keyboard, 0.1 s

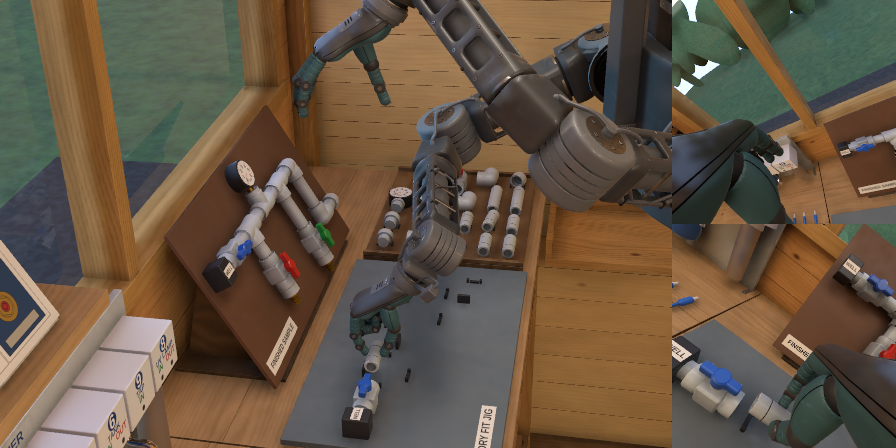R 14 1031 1462, 0 100 0, -98 0 19, 7, tips 16 31 124, 15 62 125, 7 45 63, -10 43 56. L -16 553 1398, 0 100 0, 100 0 10, 96, tips 15 12 123, 21 -106 124, 4 -106 125, -13 -107 122. Base. Camera 1107, -2 47 88, 100 5 0

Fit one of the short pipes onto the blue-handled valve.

R> f5 x7 thumb 0 1 -1 index 0 -2 -1
